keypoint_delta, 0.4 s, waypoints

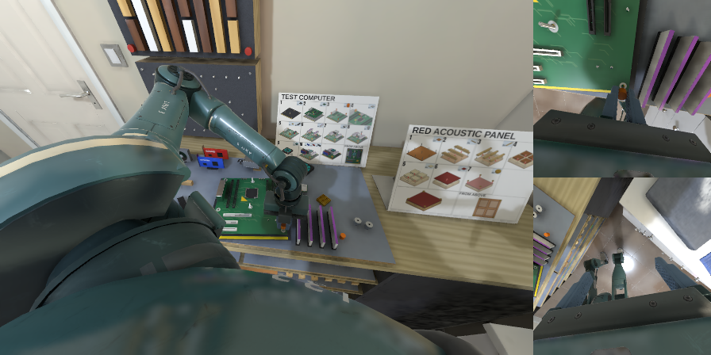R 388 234 -25, 0 100 0, 69 0 -72, 110. L 51 472 281, 0 100 0, 99 0 -16, 15. Base. Head 46 44. Camera 543, 0 70 71, 100 0 0

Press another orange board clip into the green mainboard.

R500500500 L501505500486501503514501498 B500500499 E499500
